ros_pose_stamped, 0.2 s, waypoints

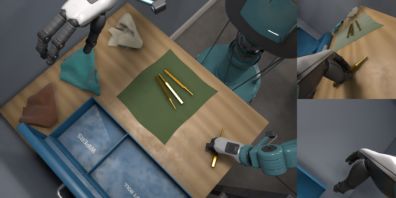R 761 -201 1338, 67 0 -74, 74 -1 67, 80, tips 15 -1 124, 21 94 125, 4 95 125. L 573 186 865, -1 1 -100, -39 92 1, 11, tips 15 -36 124, 20 -61 125, 4 -62 125. Base. Camera 821 64 1773, -21 -20 -96, -70 72 1
right_pose: {position: {x: 0.7606, y: -0.2012, z: 1.3380}, orientation: {x: 0.663, y: 0.658, z: 0.254, w: 0.252}}
right_gripper: {position: 0.0802}
right_thumb: {thumb_x: 0.0150, thumb_y: -0.0007, thumb_z: 0.1244}
right_index: {index_x: 0.0211, index_y: 0.0945, index_z: 0.1254}
right_middle: {middle_x: 0.0038, middle_y: 0.0945, middle_z: 0.1253}
left_pose: {position: {x: 0.5728, y: 0.1858, z: 0.8646}, orientation: {x: 0.200, y: -0.980, z: -0.006, w: 0.004}}
left_gripper: {position: 0.0108}
left_thumb: {thumb_x: 0.0152, thumb_y: -0.0359, thumb_z: 0.1238}
left_index: {index_x: 0.0204, index_y: -0.0615, index_z: 0.1251}
left_middle: {middle_x: 0.0038, middle_y: -0.0618, middle_z: 0.1249}
base: {forward: 0.0000, left: 0.0000, turn_left: 0.000}

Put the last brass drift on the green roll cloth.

right_pose: {position: {x: 0.7608, y: -0.2010, z: 1.3381}, orientation: {x: 0.663, y: 0.658, z: 0.254, w: 0.252}}
right_gripper: {position: 0.0805}
right_thumb: {thumb_x: 0.0151, thumb_y: -0.0010, thumb_z: 0.1244}
right_index: {index_x: 0.0210, index_y: 0.0939, index_z: 0.1252}
right_middle: {middle_x: 0.0038, middle_y: 0.0948, middle_z: 0.1253}
left_pose: {position: {x: 0.5728, y: 0.1872, z: 0.8666}, orientation: {x: 0.200, y: -0.980, z: -0.007, w: 0.004}}
left_gripper: {position: 0.0000}
left_thumb: {thumb_x: 0.0165, thumb_y: -0.0508, thumb_z: 0.1188}
left_index: {index_x: 0.0200, index_y: -0.0510, index_z: 0.1217}
left_middle: {middle_x: 0.0041, middle_y: -0.0569, middle_z: 0.1228}
base: {forward: 0.0002, left: 0.0000, turn_left: 0.000}
